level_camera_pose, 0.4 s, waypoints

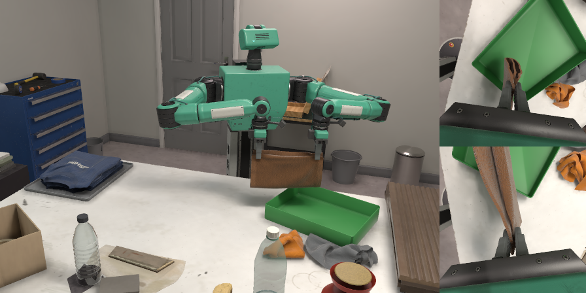R 171 631 1583, 0 100 -1, -3 -1 -100, 10. L 413 627 1572, -1 100 -1, -3 -1 -100, 7. Base. Camera 1687, 1 35 94, 100 -2 0
R543658646500600499497499400010 L603657643499600499497499400007 B500500500

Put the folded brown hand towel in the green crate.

R578660659499600500459500409006 L633660634500600499459499409004
